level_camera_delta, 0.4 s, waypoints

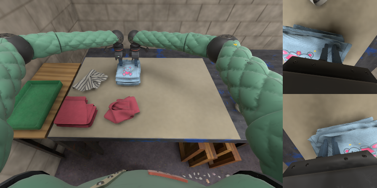R -40 611 770, 1 100 0, -1 0 -100, 13. L -156 611 771, 0 100 0, 1 0 100, 13. Base. Head 0 52. Camera 1520, 0 79 61, 100 0 0

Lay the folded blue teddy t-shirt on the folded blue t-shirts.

R501463500500500500503 L499463501500500500503 B500500500
